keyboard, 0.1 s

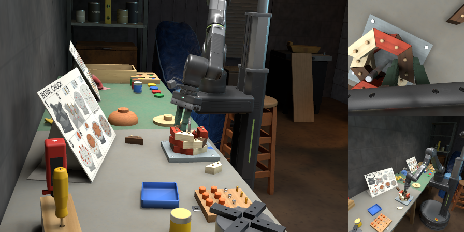R 44 439 1361, -19 97 -17, -67 0 75, 25. Base. Camera 527, 1 28 96, 100 -5 0

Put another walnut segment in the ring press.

> x25
